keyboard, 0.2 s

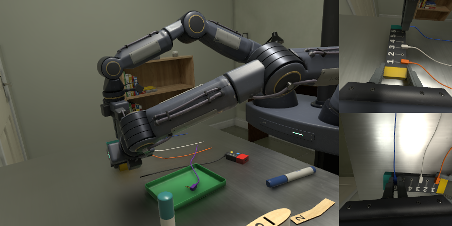R -190 274 772, -1 100 3, 55 4 -83, 8. L -154 312 650, -33 63 70, 91 0 42, 50. Camera 329, -2 27 96, 100 9 0

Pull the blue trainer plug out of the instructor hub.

R> s1 x8 L> x10
